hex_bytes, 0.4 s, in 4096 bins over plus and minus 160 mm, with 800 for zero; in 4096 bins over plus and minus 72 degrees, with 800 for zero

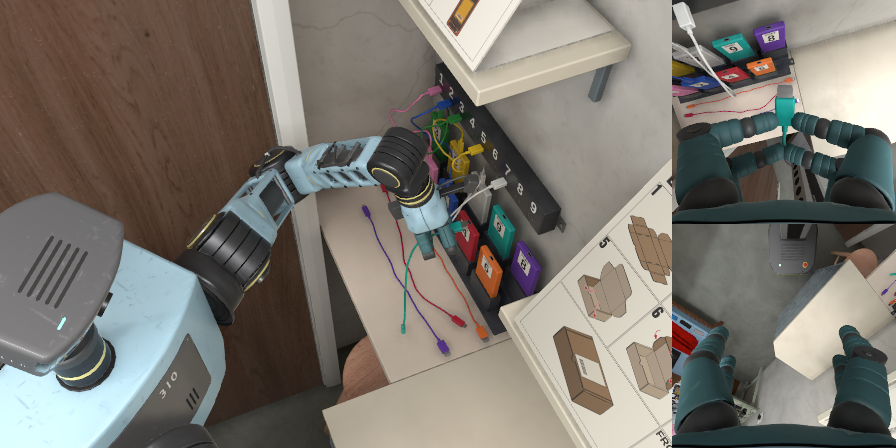R -128 675 122, 0 100 0, 49 0 87, 112, tips 19 -66 131, 19 66 131, -19 66 131, -19 -66 131. L 117 901 640, 34 94 5, 9 2 -100, 9, tips 19 13 107, 19 -12 107, -19 -6 108, -19 6 108. Base. Camera 1240, -5 80 60, 100 6 0

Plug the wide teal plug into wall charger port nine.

8027FC8008008008000008008008008008008008008008008008008008BA7D79068067F07ECFFF800800800800800800800800800800800800800800800
